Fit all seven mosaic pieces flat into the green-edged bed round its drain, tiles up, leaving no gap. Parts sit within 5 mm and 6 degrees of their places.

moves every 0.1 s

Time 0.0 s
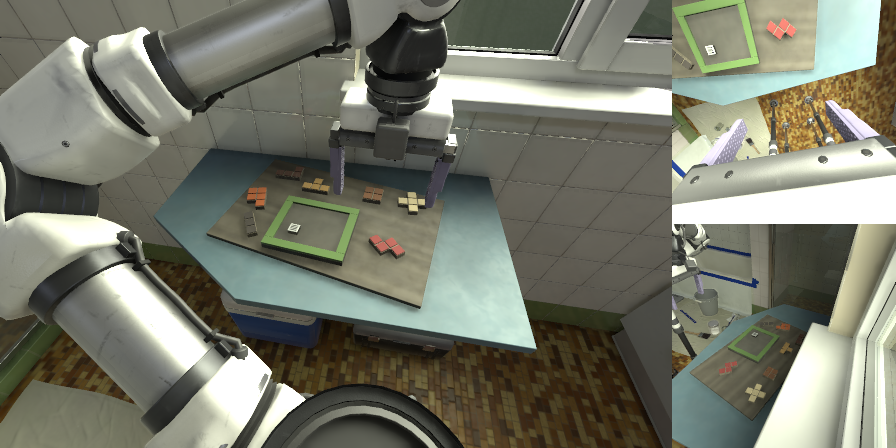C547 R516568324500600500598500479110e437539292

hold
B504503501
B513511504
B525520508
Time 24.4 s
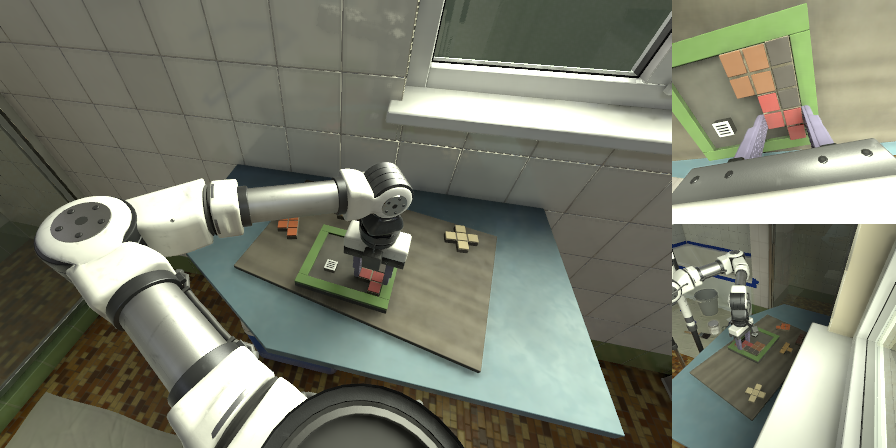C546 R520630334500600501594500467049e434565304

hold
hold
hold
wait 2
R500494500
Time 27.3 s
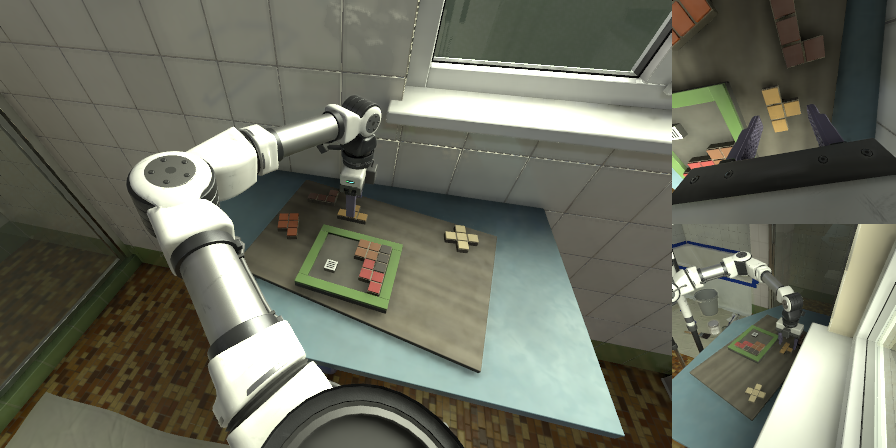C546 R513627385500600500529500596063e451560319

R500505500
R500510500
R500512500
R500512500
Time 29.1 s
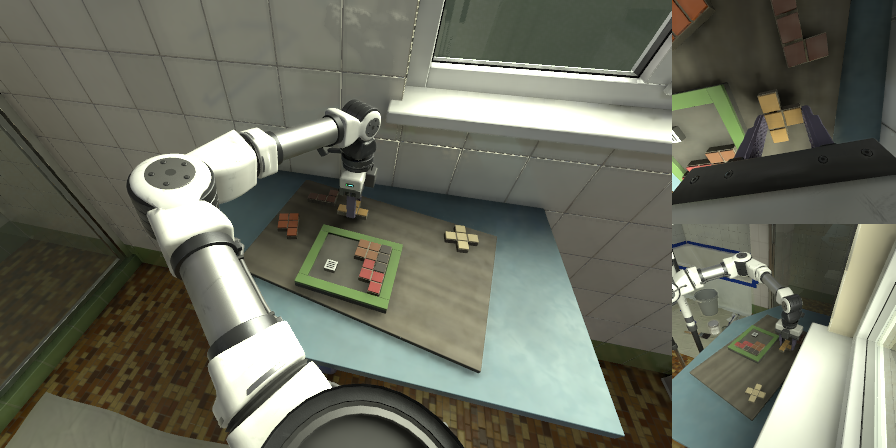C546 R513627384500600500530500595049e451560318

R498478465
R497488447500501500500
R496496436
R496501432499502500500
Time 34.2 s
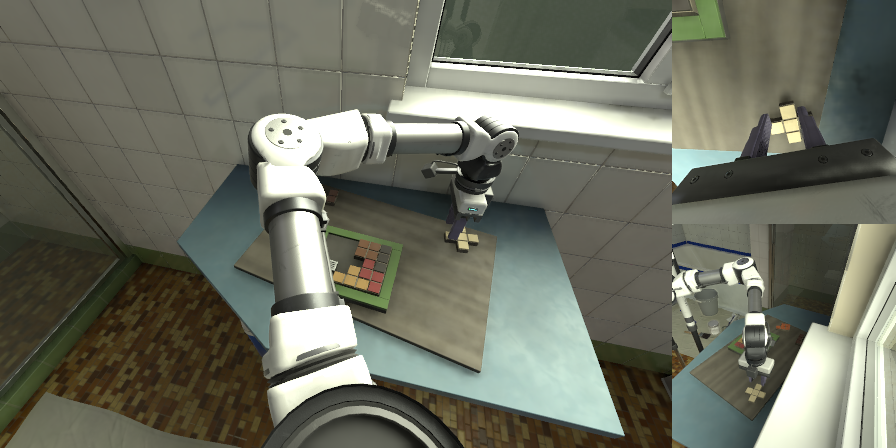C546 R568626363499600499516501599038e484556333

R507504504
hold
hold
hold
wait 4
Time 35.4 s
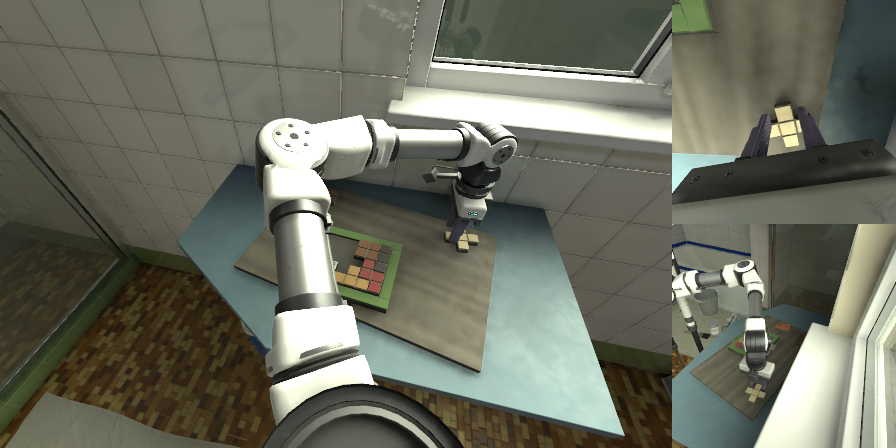C546 R570630364500600499516501599038e485558333

R500507500
R500505500501500500477
hold
R500501500
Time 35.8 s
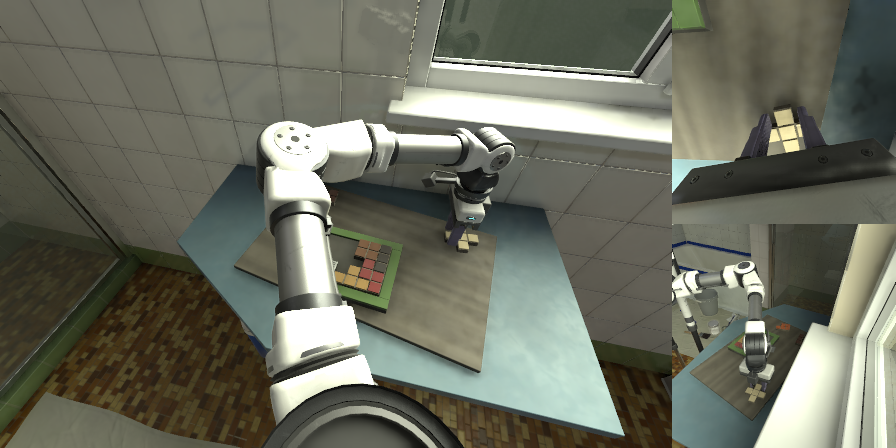C546 R570632364500600500516500599038e485559334

hold
hold
hold
R500493500
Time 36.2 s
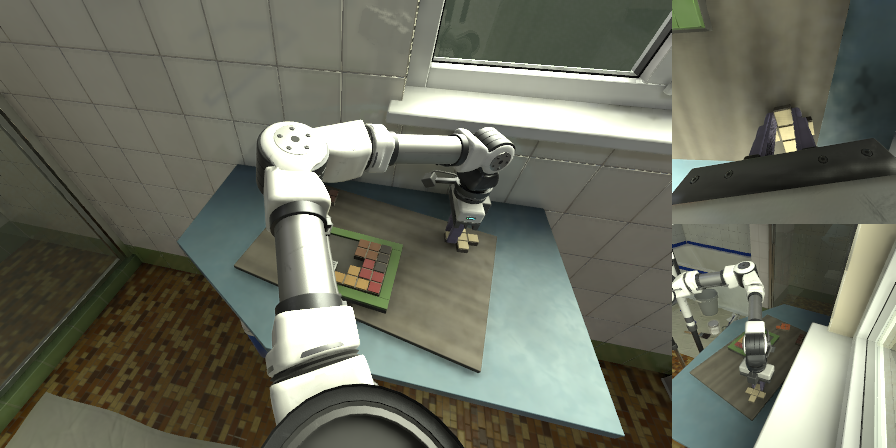C546 R570632364500600500516500599023e485559334

R499484500
R495475499
R487471497500501500500
R471478492499503500500
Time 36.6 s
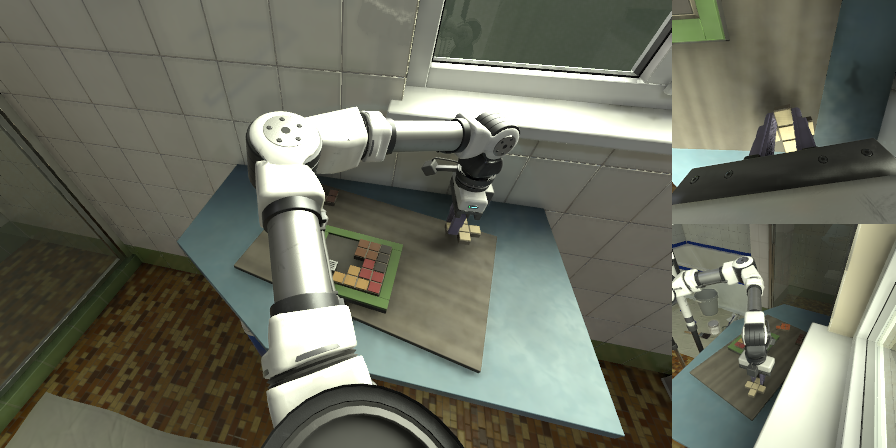C546 R567623363500600501517500599023e482554332

R455488489499504500500
R445495487500504500500
R442498485500504500500
R441500485499504500500
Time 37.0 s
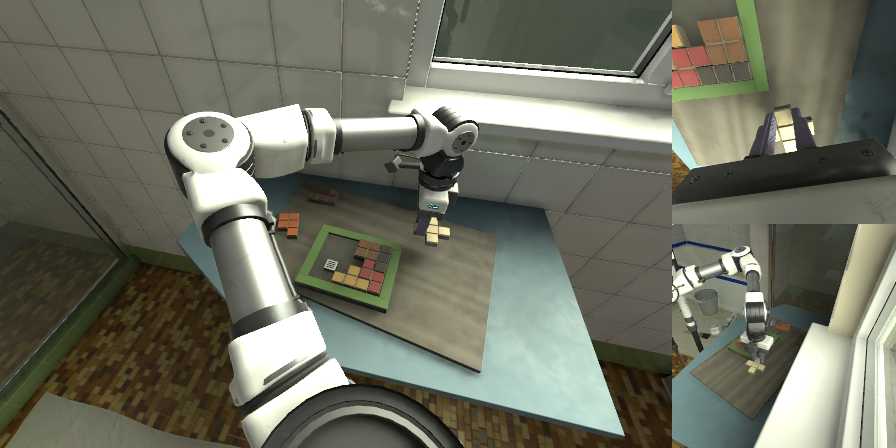C546 R545619358500600501523499597023e461551322

R441500485499504500500
R441501485500504501500
R441503486500504501500
R444506487500504500500
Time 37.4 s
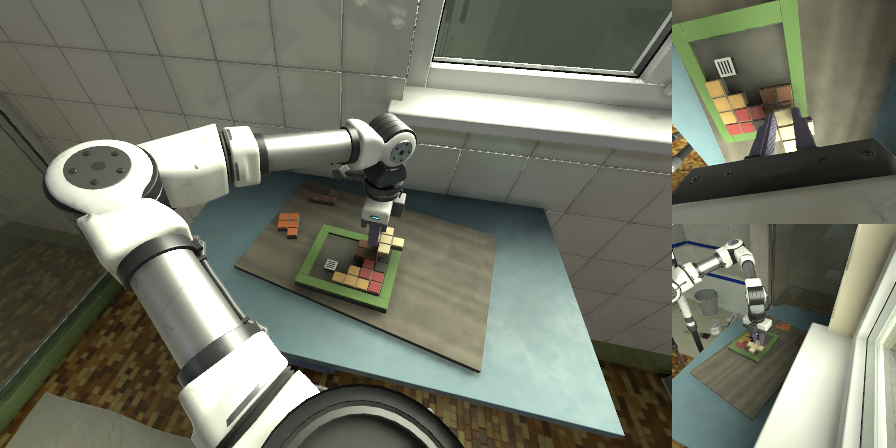C546 R519620352500600501529499596023e441551306

R450508488500504500500
R463507491499503501500
R476506494499502501500
R488504497
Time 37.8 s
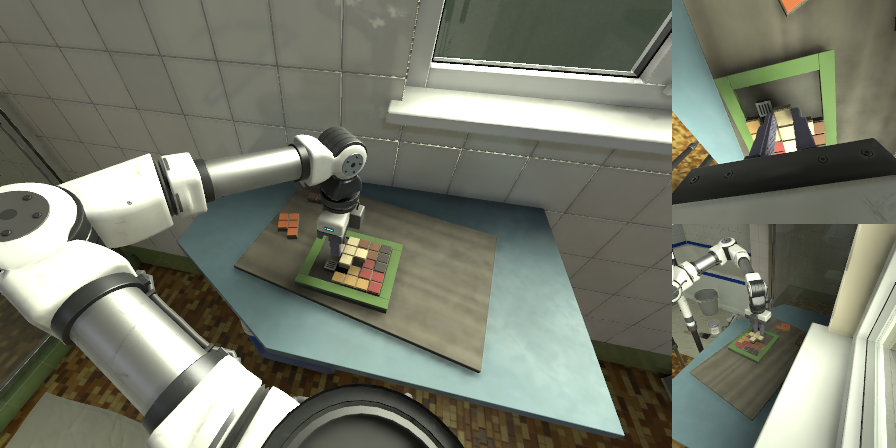C547 R504625349500600500532500595023e431555293

R496502499
R500501500
hold
hold
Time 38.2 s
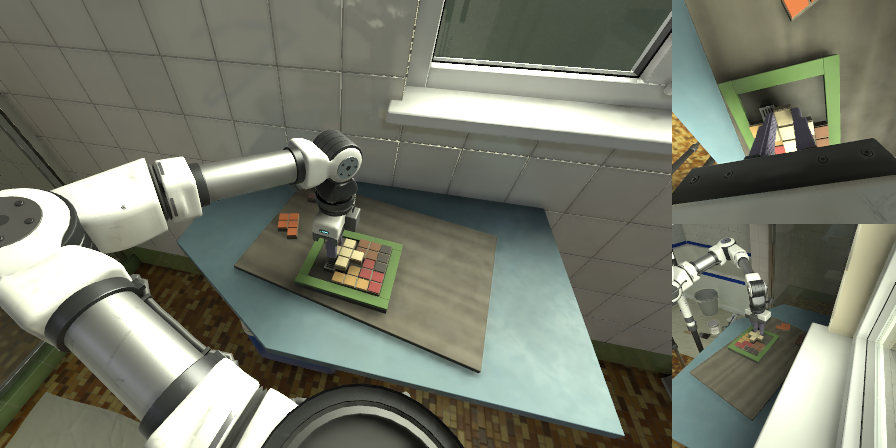C546 R501624348499600500533500594023e429553293

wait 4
R500501500
R500503501
R500505501
R501507500
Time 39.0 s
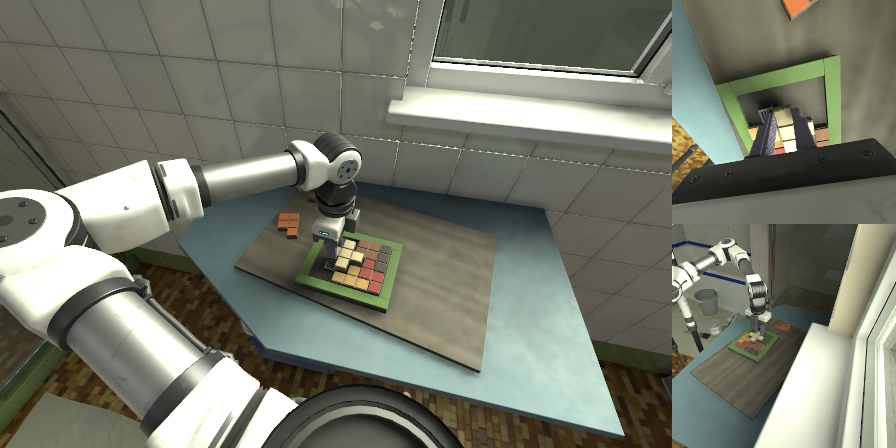C546 R501625348499600500533500594023e429554293

R501508499501500499500
R500507500
R499506500500500500500
R500504500
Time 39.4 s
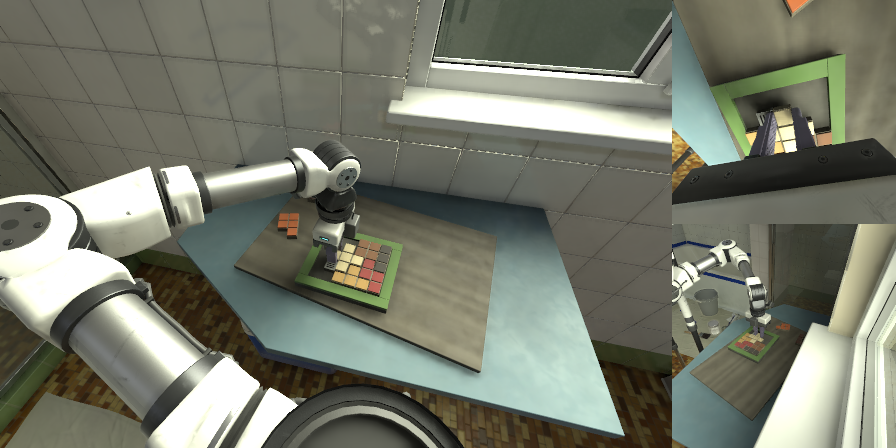C546 R501628348500600501534499594023e429555293

hold
R500500500
hold
hold
R500501500500500500510
R500501500500500500509
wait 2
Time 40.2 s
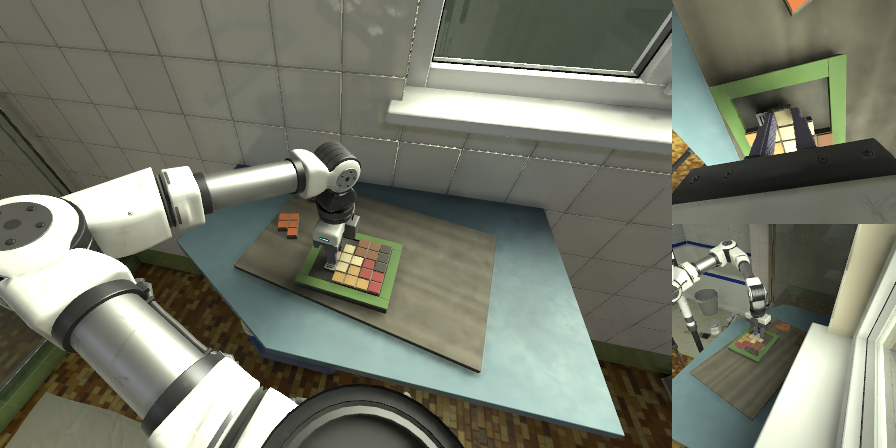C547 R502631348500600501533499595029e431558293

hold
hold
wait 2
R500495499
R500489500
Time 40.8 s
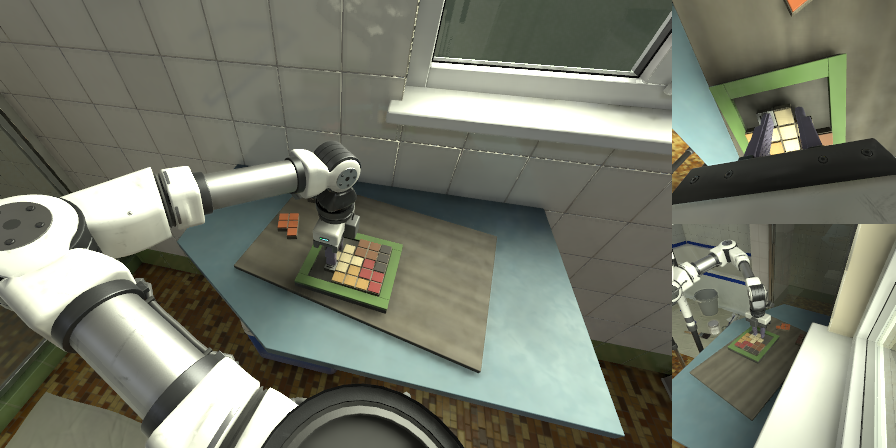C546 R501628348500600501534499594032e429555293

R498483503500503500500
R493481508500508500531
R485485516500517500500
R477491525500527500500
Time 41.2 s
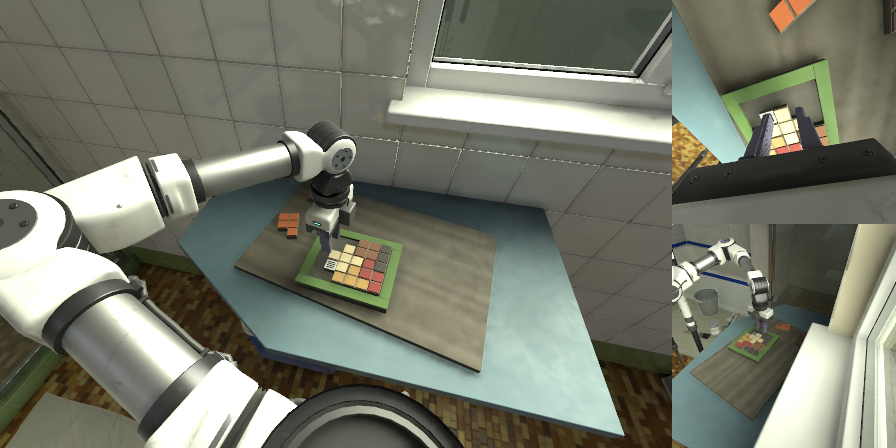C546 R498621352500600501546499589032e429554292

R473497531499533500500
R471500532499535500500
R471502533500535500500
R471504533500535500500
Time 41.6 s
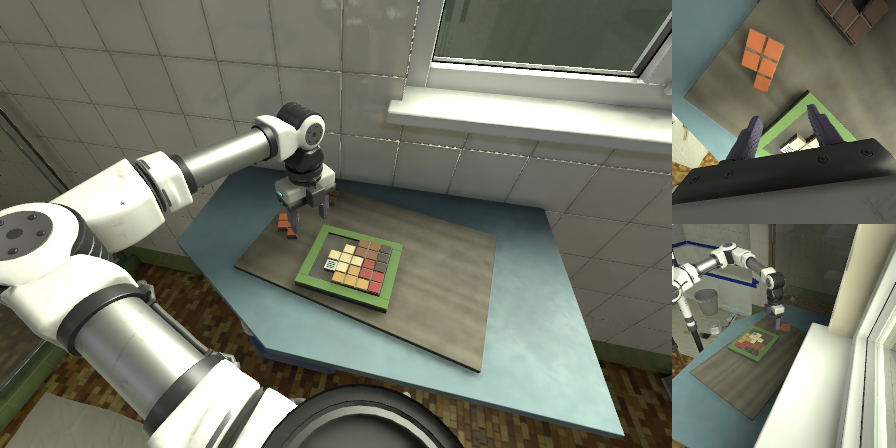C546 R485620366501600500584499555063e429559294

R472509532500535501500
R474513529500533501500
R479512523500526500500
R485511516501518500500
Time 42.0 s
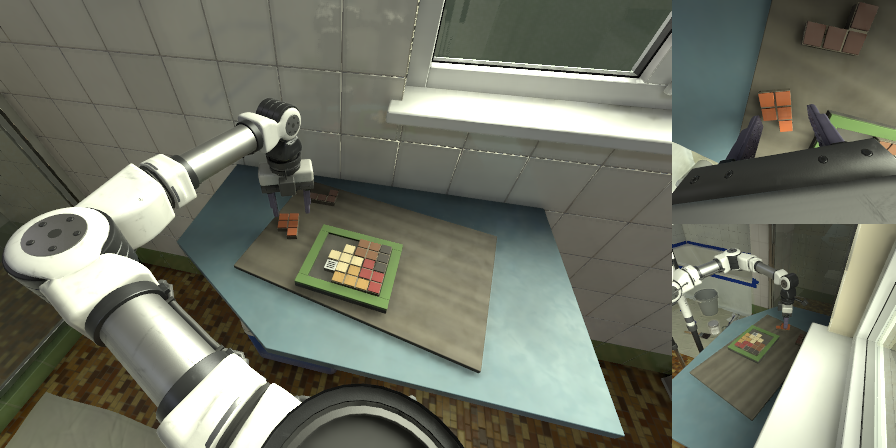C546 R474625378500600499599500511063e431565299

R492507509501510500500
R497503504501504501500
hold
R500500500500501500500
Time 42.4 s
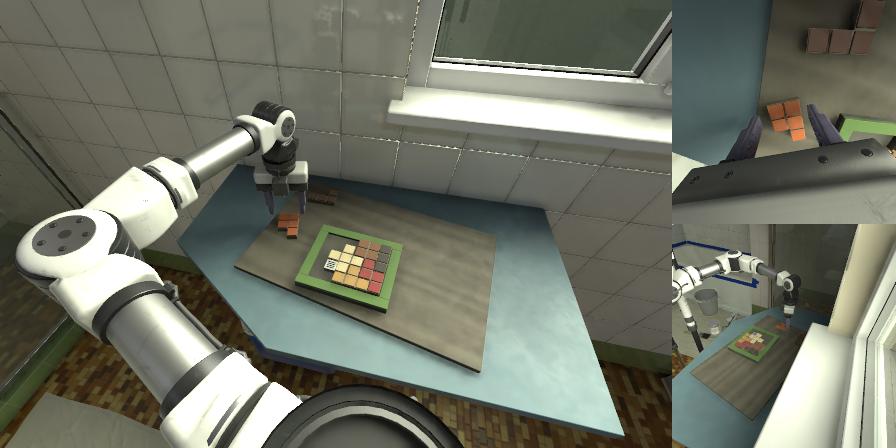C546 R472626381500600500600500502063e431566300

hold
hold
hold
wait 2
R500505501
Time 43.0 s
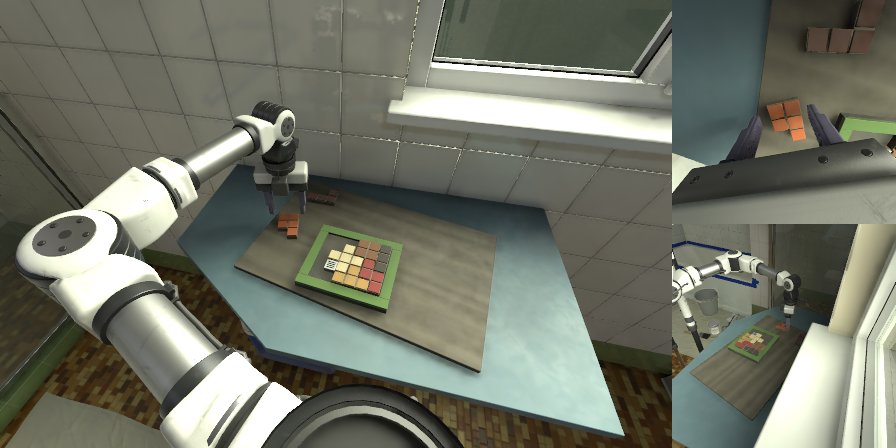C546 R472627381500600500600500501063e431566300

R501510501
R501512500
R500511500
R499509500
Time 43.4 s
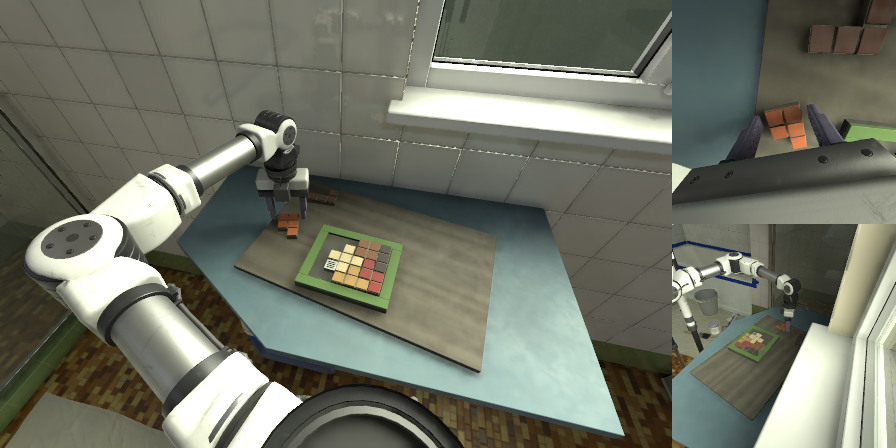C546 R472632381500600500600500501063e431568300

R500506500500500500477
R500503500
hold
hold
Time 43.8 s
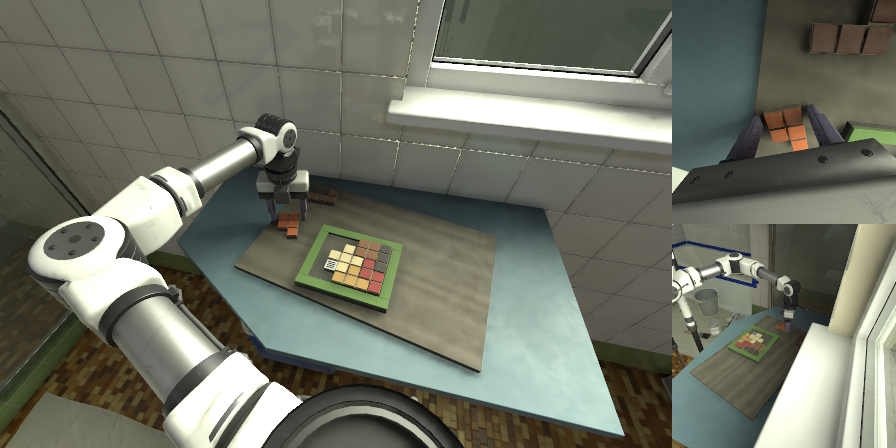C546 R472633381500600500600500501058e431569300

hold
hold
hold
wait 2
R500493500
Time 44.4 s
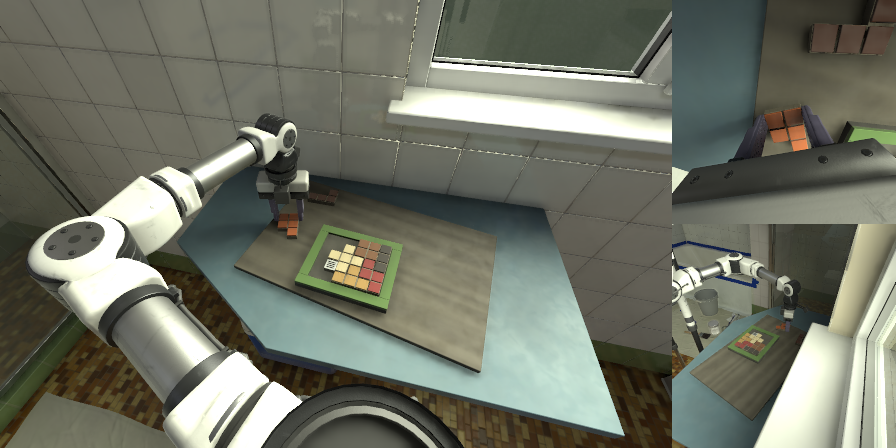C546 R472633381500600500600500501049e431569300

R500484499
R502475498500497500500
R506471495500492500500
R514478489500481500500
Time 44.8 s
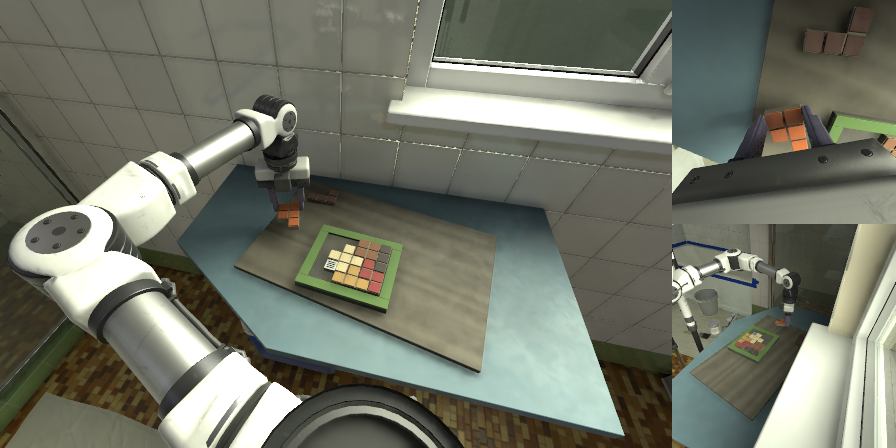C546 R474622379500600500599500510049e431564299

R521488482500471500500
R526495479500466500500
R527498478500464500500
R527501477500463500500
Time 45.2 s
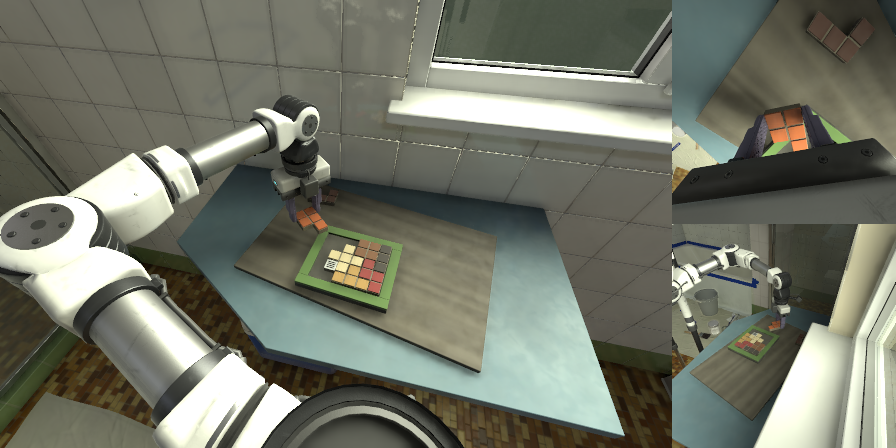C546 R485620370500600500581500558049e431559297

R527503477500463500500
R526505478500465499500
R524508480499468499500
R517508486499476500500
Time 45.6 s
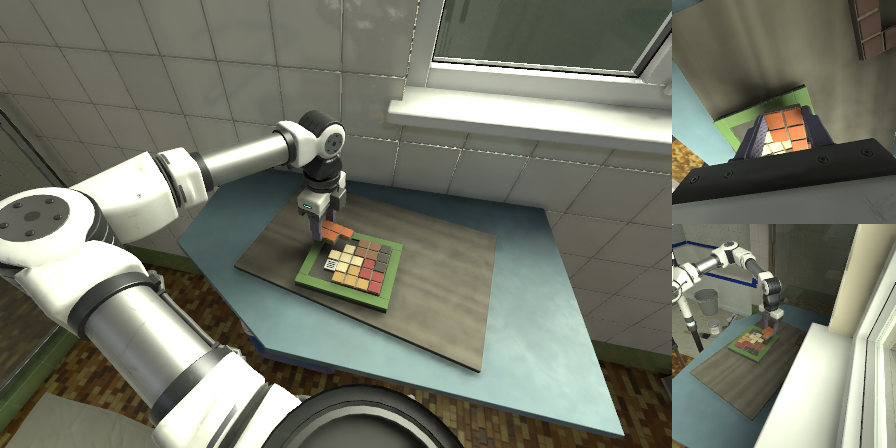C546 R496623361500600500543500590049e431556297

R511506491500484500500
R506504496500492500500
R502502498500497499500
hold
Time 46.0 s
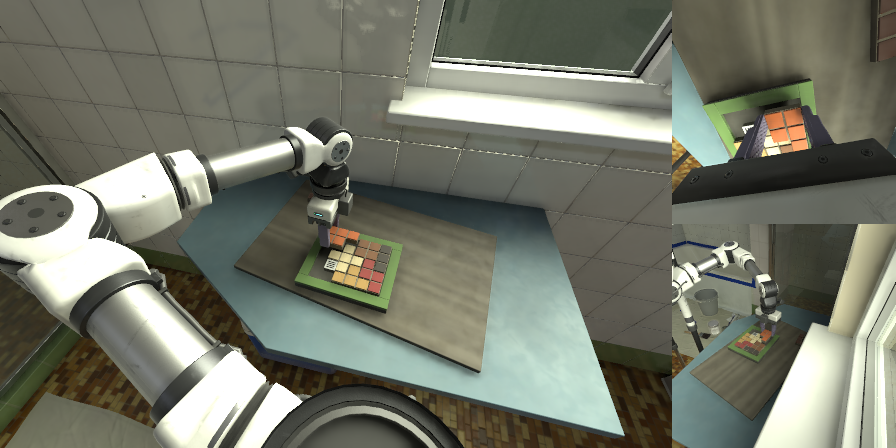C546 R498624359500600500533500594049e432556298

R500500500500500500500
hold
hold
hold
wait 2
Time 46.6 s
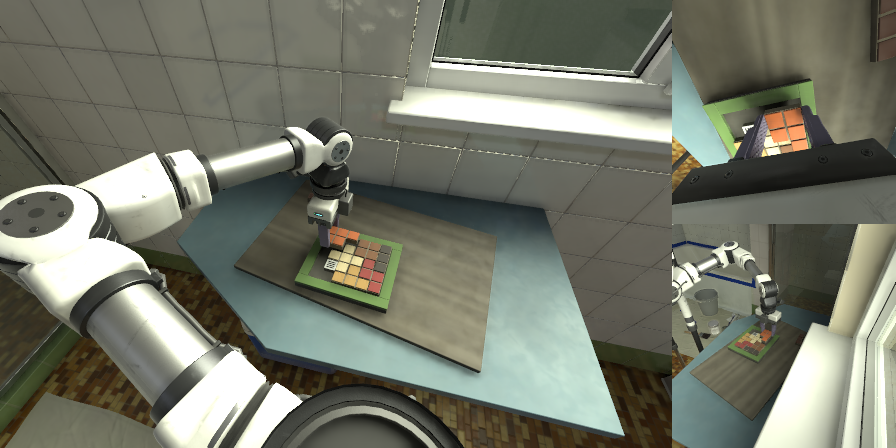C546 R498624359500600500533500594049e432556298

R500502501
R500504501
R500505501
R500506500
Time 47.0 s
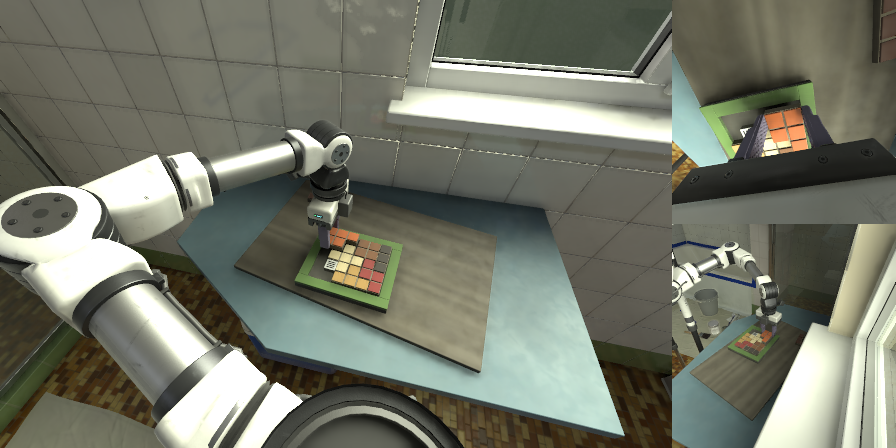C546 R498626359500600500533500594049e432557298

R500507500
R500508500
R500506500
R500504500
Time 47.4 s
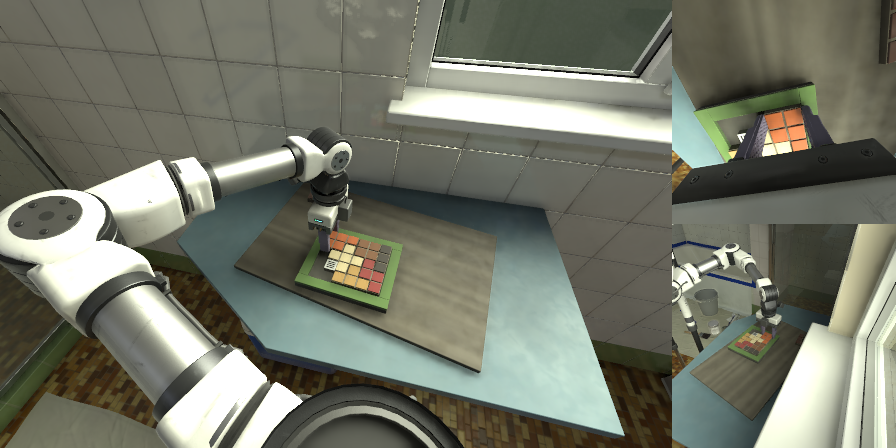C546 R498629359500600500533500594049e432558298

hold
hold
hold
R500501500500500499510
R500501500500500499508
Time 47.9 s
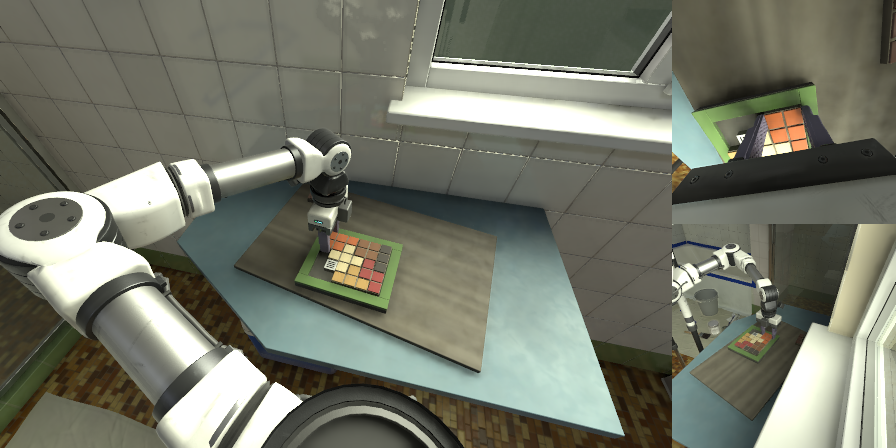C546 R498630359501600500533500594049e431559298

R500501500
hold
hold
hold
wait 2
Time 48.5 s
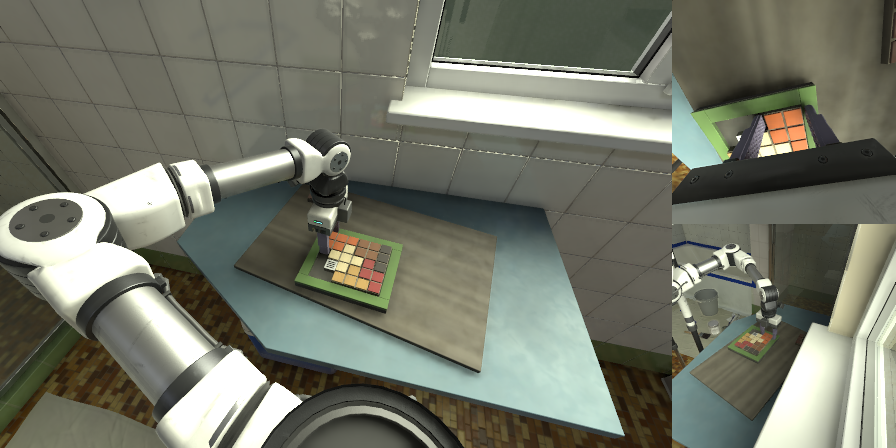C546 R498630359501600500533500594057e431559298

R500494500
R500487501
R500481505
R499478511500499500481
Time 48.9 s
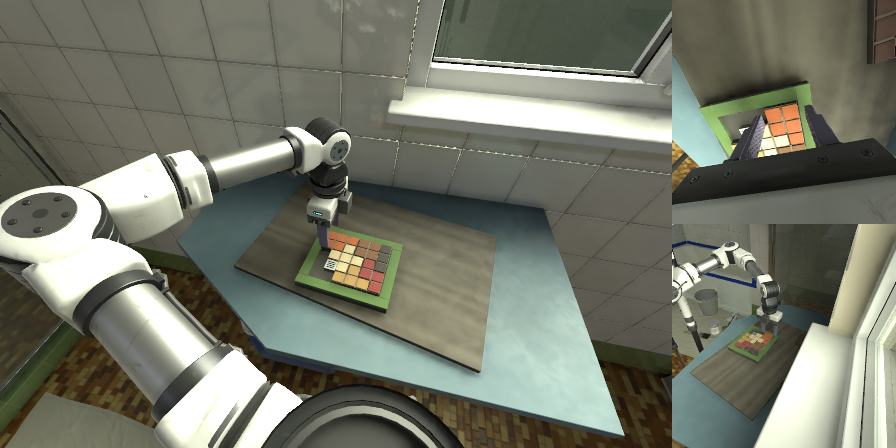C547 R499627360501600500532500595057e433559298

R496483525500498501500
R494491540500497501500
R493499548500497500500
R492504550501497500500
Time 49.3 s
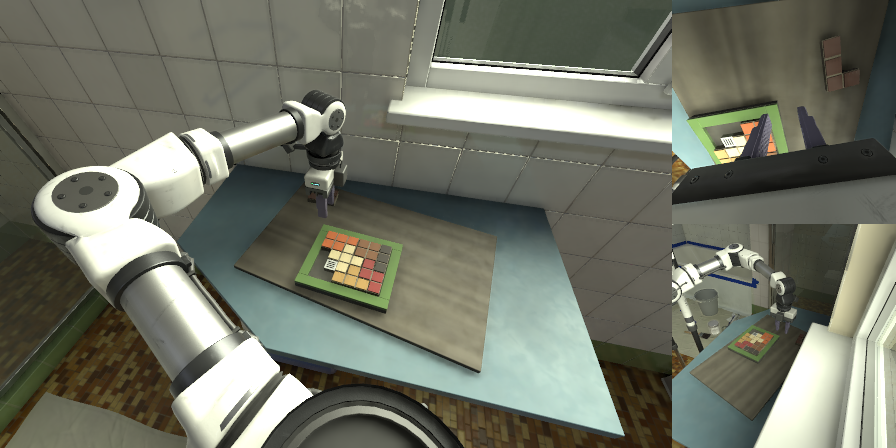C546 R496620378501600499529500596038e438556306

R492509549501496501500
R493513546501496501500
R494514537
R496511527501499500500
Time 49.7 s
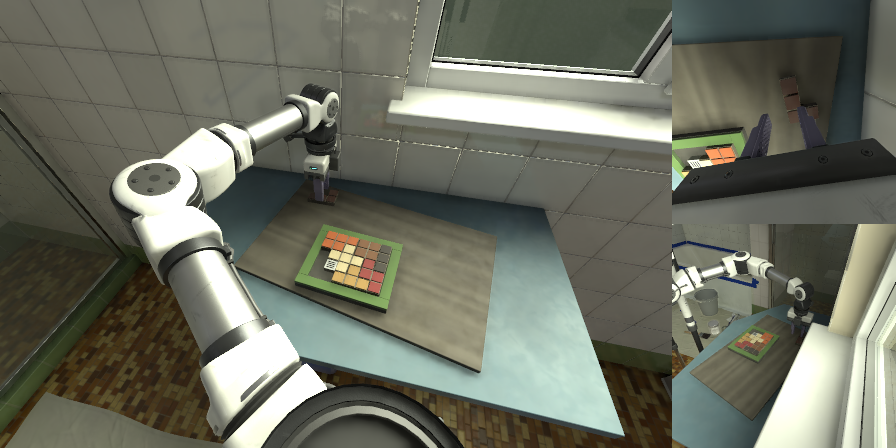C546 R493625395500600500525500597038e448561316

R497507515
R499504506500499500500
hold
R500500500
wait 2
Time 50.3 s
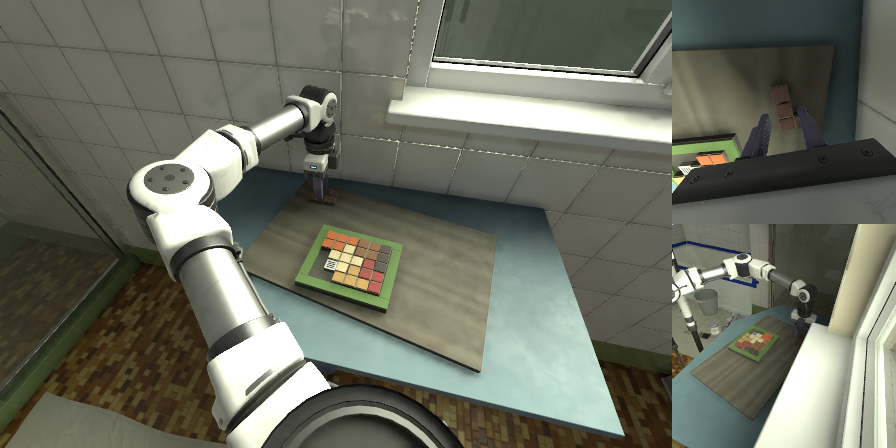C546 R493627399500600500524500597038e450563319

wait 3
R500504500
R500509500
R501511500500501500500
R501511500
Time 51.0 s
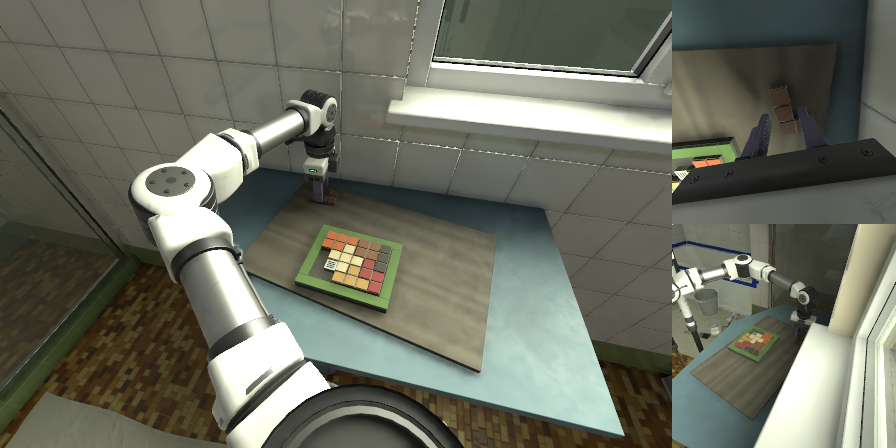C546 R493629399500600500525500597038e450565319

R500508500
R500505500500500500477
hold
R500501500
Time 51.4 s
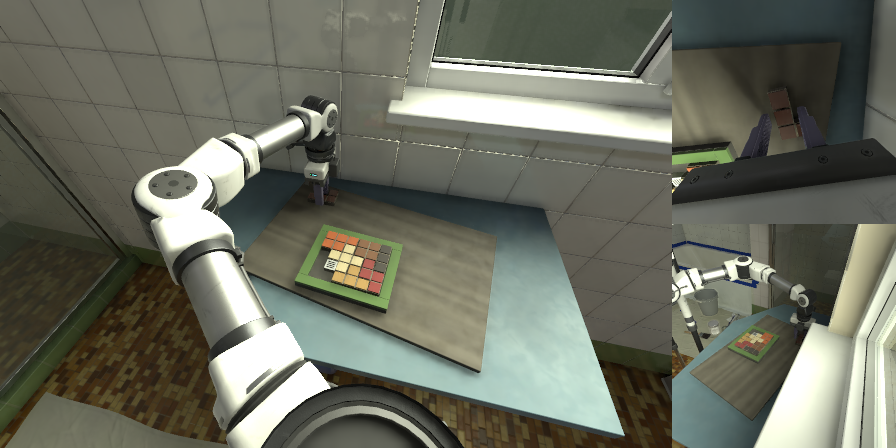C546 R493632399500600500525500597038e450566319

hold
hold
hold
R500493500
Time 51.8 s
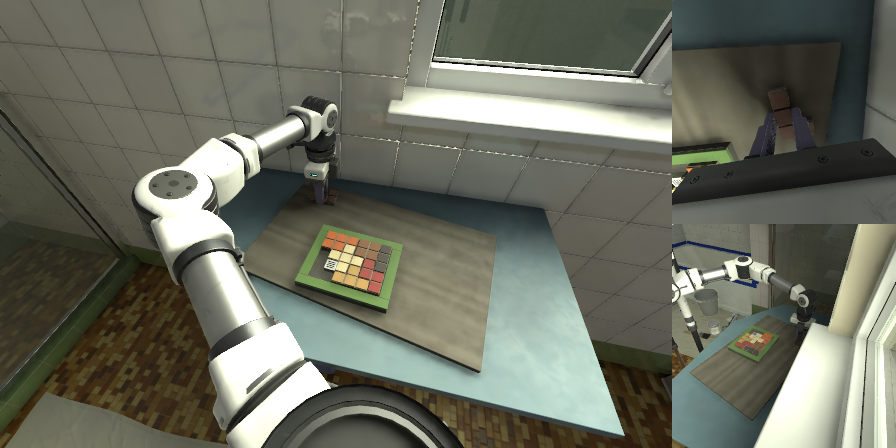C546 R493632399500600500525500597023e450566319

R500484499
R500475496501503500500
R500472491500508500500
R500478481500517500500
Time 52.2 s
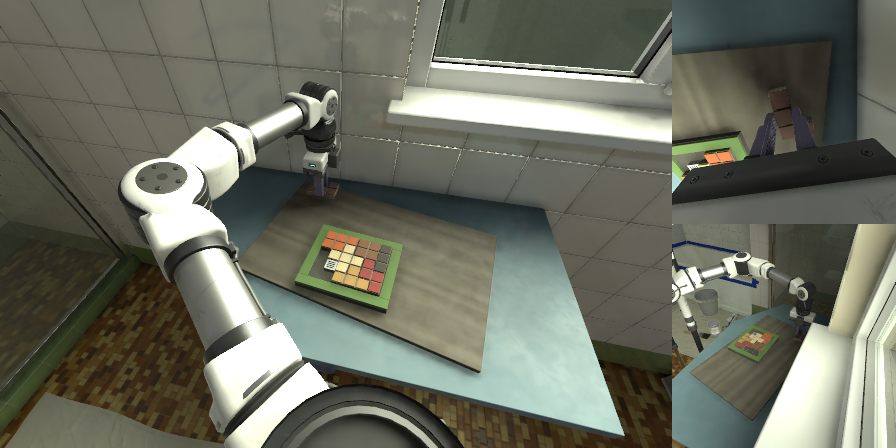C546 R493623397500600500530500595023e449561317

R500488470500526500500
R500494463499531500500
R501498461499534500500
R501500461499535500500
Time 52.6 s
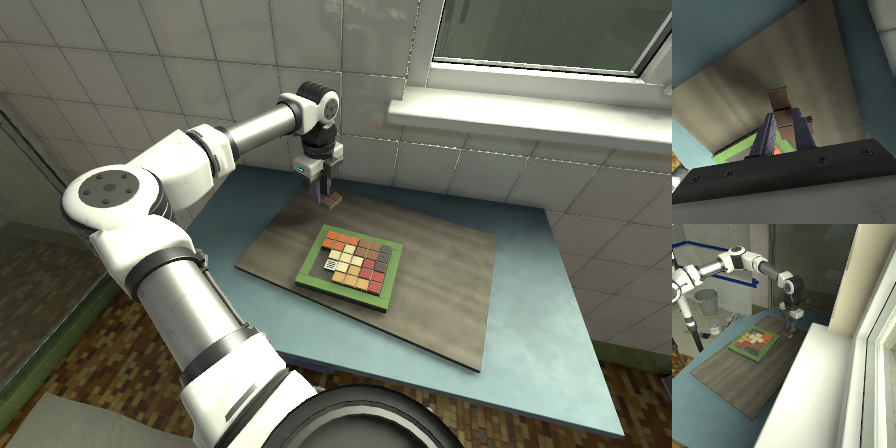C546 R493619382500600501568500573023e440558308

R500501460499535500500
R501500460499535500500
R501500460499534500500
R501501461499534500500
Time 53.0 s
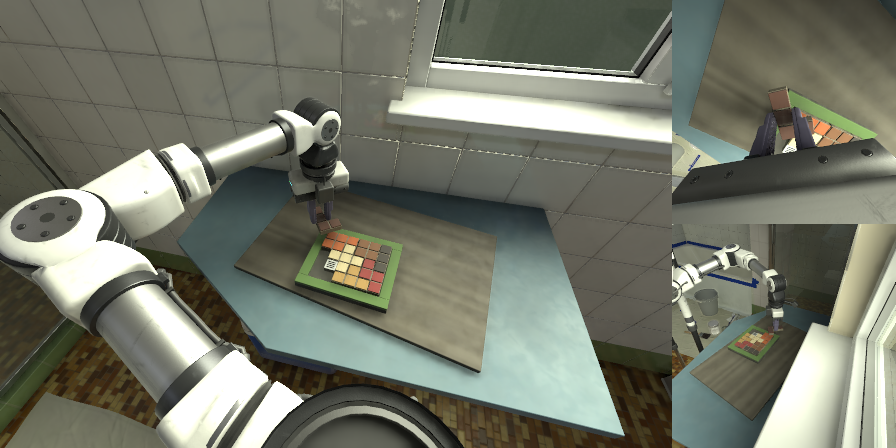C546 R493619365499600500596500529023e431559298

R500503461499534500500
R500506463499533499500
R501508466499529499500
R501508475499522500500
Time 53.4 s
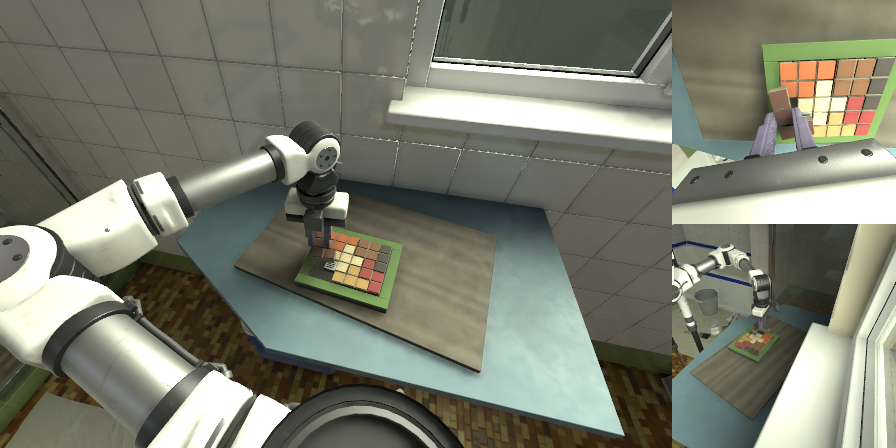C546 R493622348500600500598500480023e425562288

R500506484500514500500
R500504492500507500500
R500502497
R500501500
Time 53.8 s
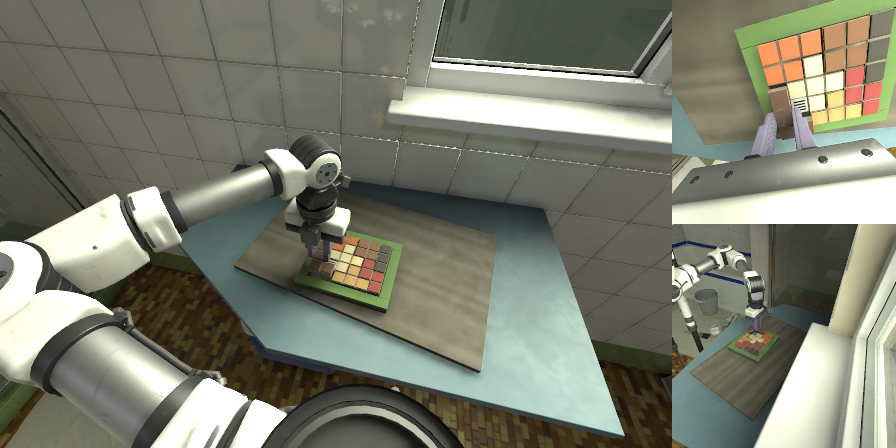C546 R493624344500600500594500467023e423563286

hold
hold
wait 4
R500502501
R500504501500501500500
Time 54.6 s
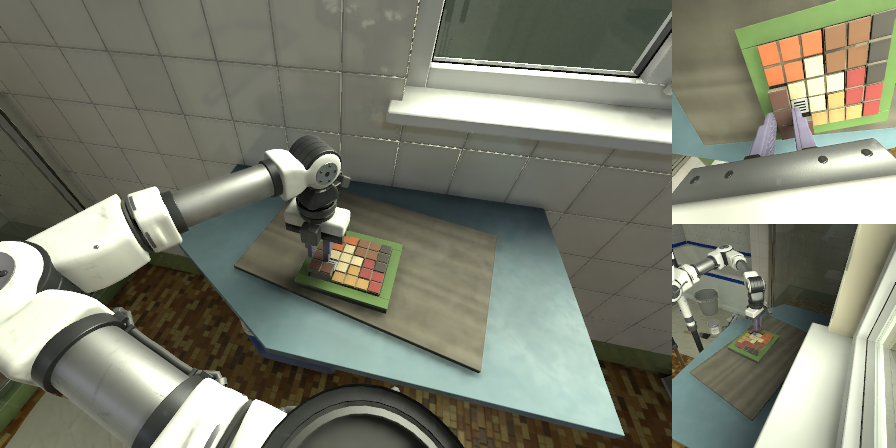C546 R493624344500600500594500467023e423563286

R500505500
R500506500
R500507500
R500508500
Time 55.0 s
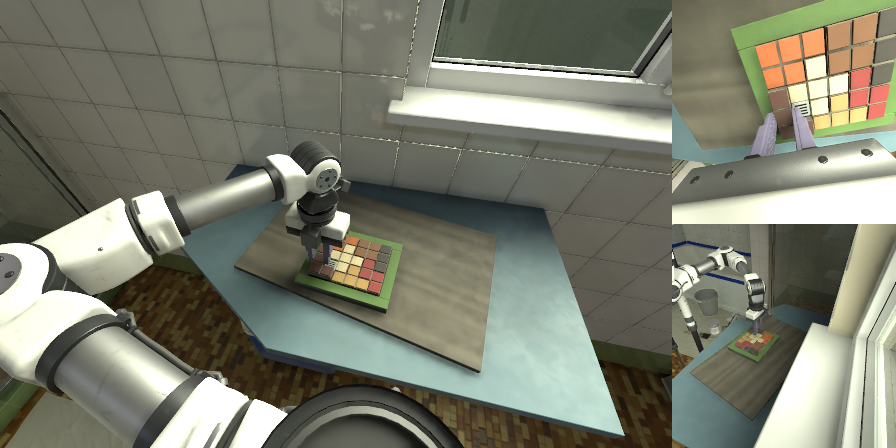C546 R493627344500600500594500466023e423565286

R500506500
R500504500
hold
hold
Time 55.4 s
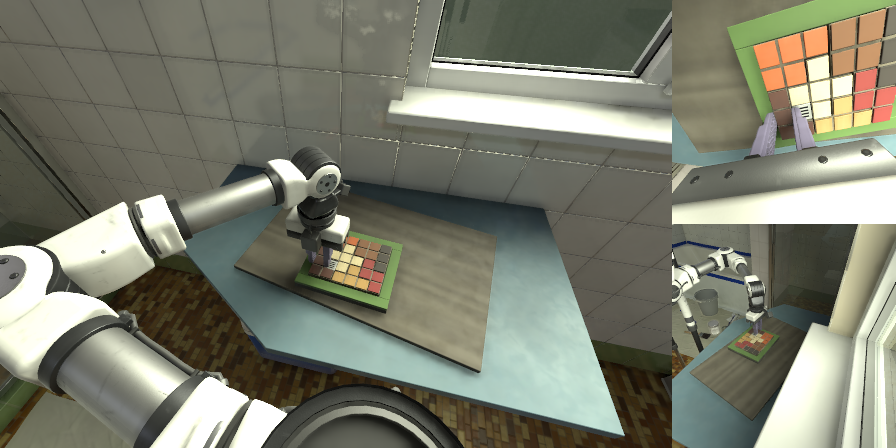C546 R493629344500600500594500466023e423566286

hold
R500501500500500500510
R500501500500500500509
hold
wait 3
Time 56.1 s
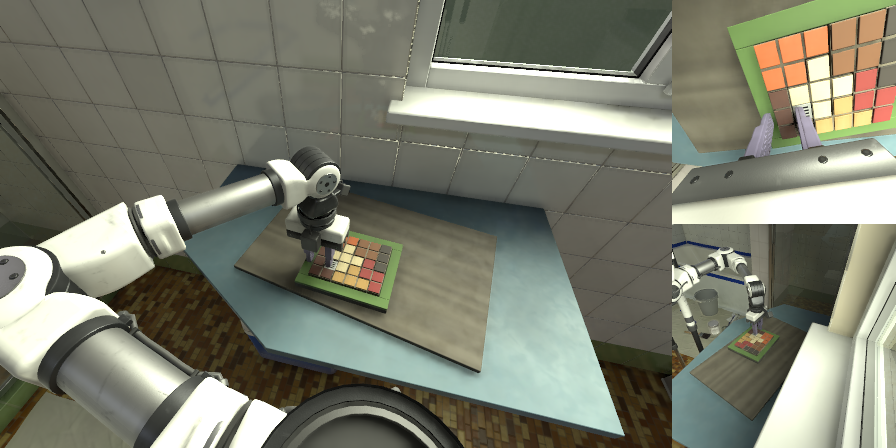C547 R494631344500600500594500467032e424568286

hold
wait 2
R500494500
R500484500
R500471499
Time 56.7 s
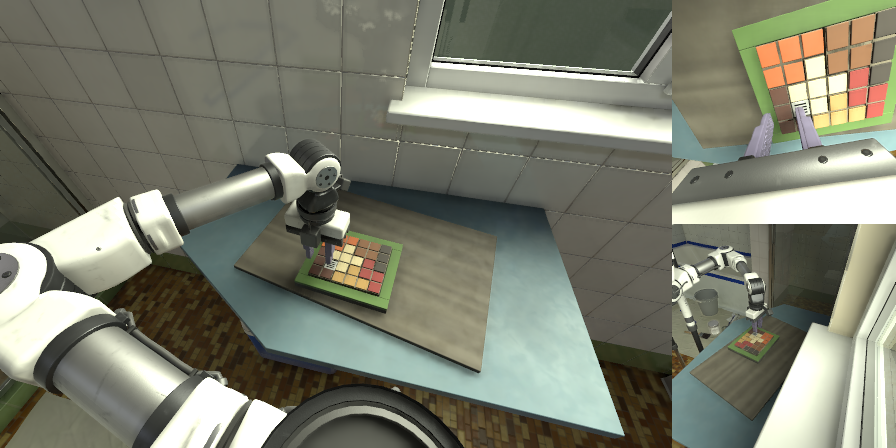C546 R493624344500600500594500466032e423564286

R500461498500500500540
R499457496500500500540
R498458494500500500540
R498461492500500500540
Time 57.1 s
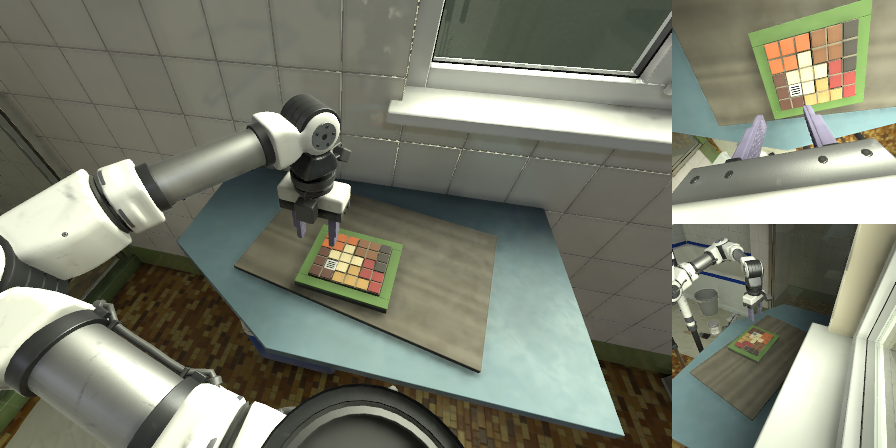C546 R492606342500600501594500466060e424556283

R499465491500500500540
R498473491499500500540
R498481492499500500536
R499489493
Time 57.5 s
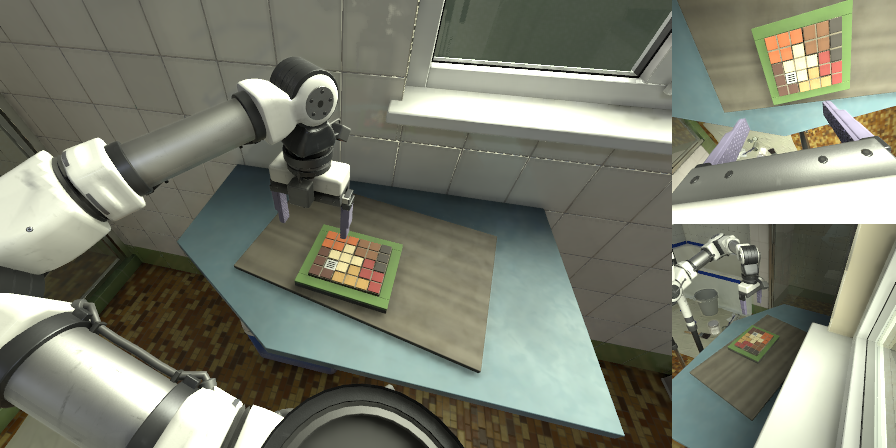C546 R492595338500600500594500466109e424550280

R499495494
hold
R499500499
R500500499
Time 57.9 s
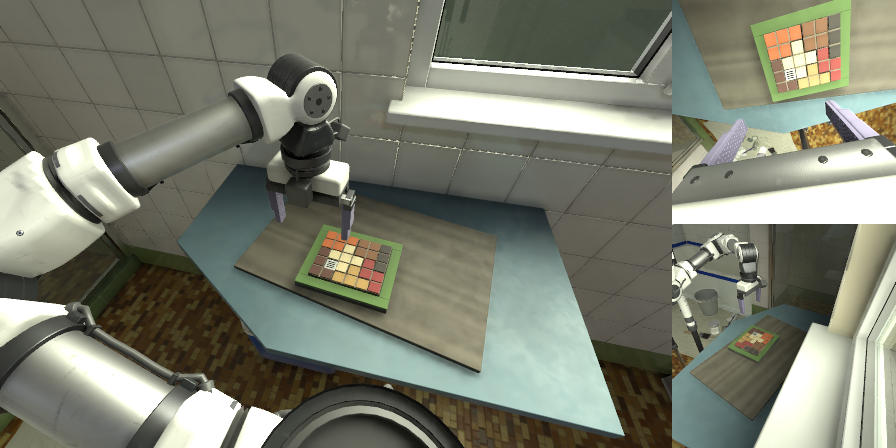C546 R491594337500600500594500466110e423550278

hold
hold
hold
hold
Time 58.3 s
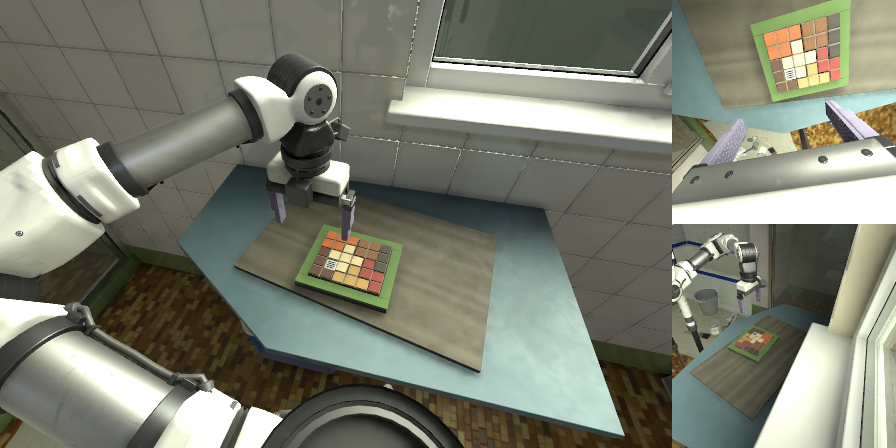C546 R491594337500600500594500466110e423550278

hold
hold
hold
hold
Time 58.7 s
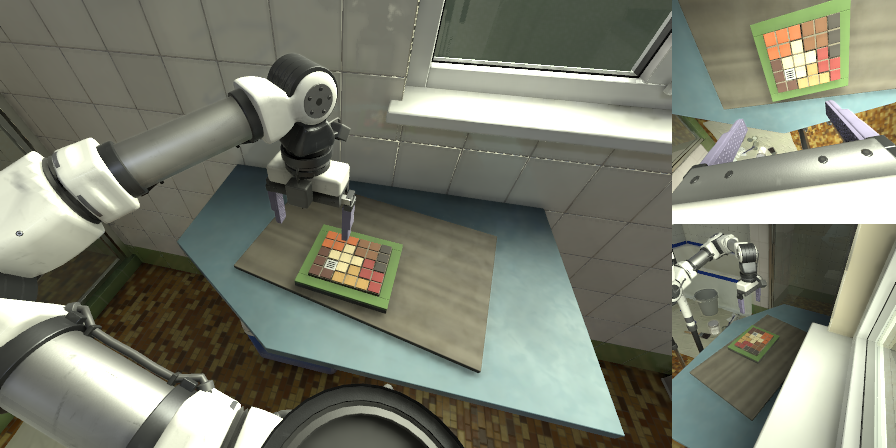C546 R491594337500600500594500466110e423550278

done
